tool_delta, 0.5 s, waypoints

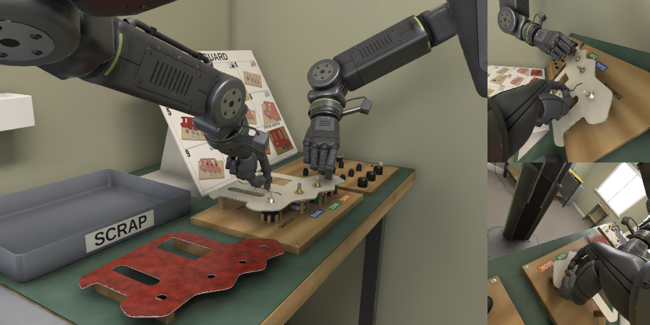R 157 243 774, -1 100 -6, -22 -6 -97, 6, tips 14 26 90, 15 53 91, 6 36 59, -8 33 53, -18 33 48. L 5 237 675, -8 99 12, -52 5 -85, 0, tips 27 -66 80, 24 -92 102, 5 -33 54, -8 -32 50, -19 -32 46. Base. Camera 273, 0 26 96, 100 -1 0

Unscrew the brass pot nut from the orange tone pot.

R500497499499494593497t500504499i500498499m500501502r500501501l500501501 L501504511494499501501t500500500i499521505m500500500r500500500l500500500 B500500500
